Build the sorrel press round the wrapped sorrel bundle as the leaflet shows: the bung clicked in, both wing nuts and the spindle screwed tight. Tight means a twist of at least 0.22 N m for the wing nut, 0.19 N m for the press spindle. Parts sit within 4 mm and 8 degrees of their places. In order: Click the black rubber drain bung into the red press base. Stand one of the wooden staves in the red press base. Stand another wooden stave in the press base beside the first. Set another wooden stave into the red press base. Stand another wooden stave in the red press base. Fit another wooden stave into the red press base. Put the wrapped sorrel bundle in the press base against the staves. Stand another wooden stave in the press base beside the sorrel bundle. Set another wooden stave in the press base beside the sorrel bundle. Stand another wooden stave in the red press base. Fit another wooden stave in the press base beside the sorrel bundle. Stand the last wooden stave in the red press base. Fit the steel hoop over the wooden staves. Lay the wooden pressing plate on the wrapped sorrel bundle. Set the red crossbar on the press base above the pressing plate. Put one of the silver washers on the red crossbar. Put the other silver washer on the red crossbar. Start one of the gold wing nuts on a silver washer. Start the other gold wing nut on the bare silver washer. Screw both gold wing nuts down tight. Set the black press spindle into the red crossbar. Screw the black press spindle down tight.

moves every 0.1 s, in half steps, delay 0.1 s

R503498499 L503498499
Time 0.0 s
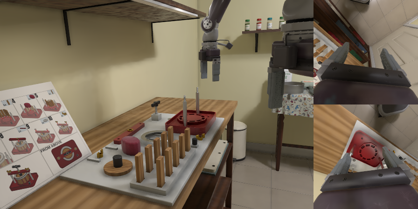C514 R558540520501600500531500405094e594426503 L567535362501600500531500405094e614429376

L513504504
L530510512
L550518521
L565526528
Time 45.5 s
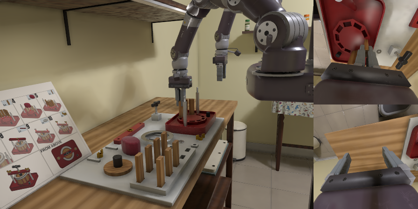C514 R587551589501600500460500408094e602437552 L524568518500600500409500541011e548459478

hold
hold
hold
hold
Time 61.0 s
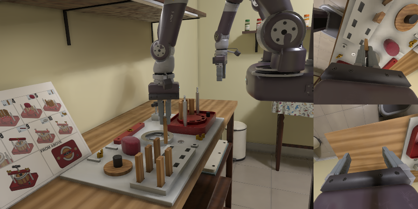C514 R587551589501600500460500408094e602437552 L505562446499600498400499500011e535443438

L494490608504462499500
L500492608504462501500
L507492606504462501500
L518490605504462499500
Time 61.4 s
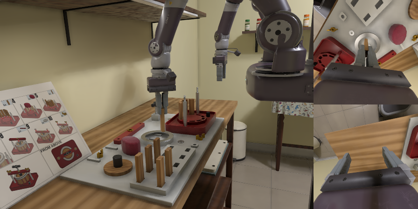C514 R587551589501600500460500408094e602437552 L504561466500600498403499475011e537445448

L530492602503462499500
L543492594503462499500
L556492586503464499500
L571492574503464499500
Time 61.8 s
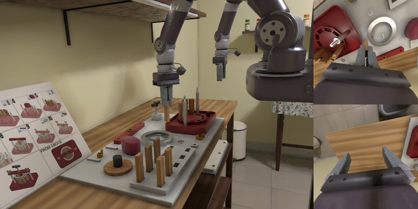C514 R587551589501600500460500408094e602437552 L510559488500600498414499449011e542447459

L577494559503466499500
L567500539503472499500
L551508523503478499500
L530518510
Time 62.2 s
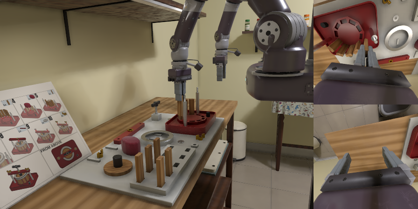C514 R587551589501600499460500408094e602437552 L524558501499600499429499430011e550446467

L510524501
L503518499
L501508498500498500500
hold
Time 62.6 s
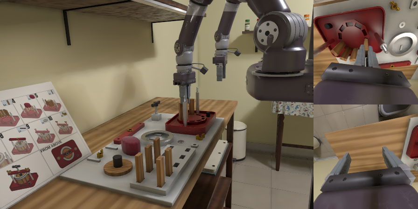C514 R587551589501600499460500408094e602437552 L528562503500600500433500426011e551449469

hold
hold
hold
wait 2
L501500496500502500500
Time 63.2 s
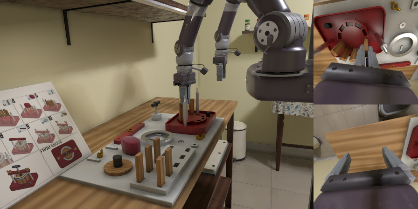C514 R587551589501600499460500408094e602437552 L528563503500600499433499426011e551449469

L501504496
L501508496
L501508496
L501508496
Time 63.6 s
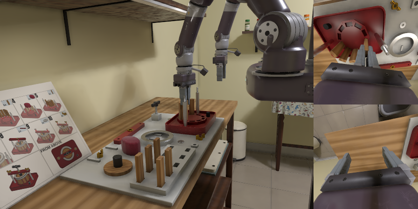C514 R587551589501600499460500408094e602437552 L528564503500600499433499426011e550450470

L501508498
L501508496
L501508496
L501508496
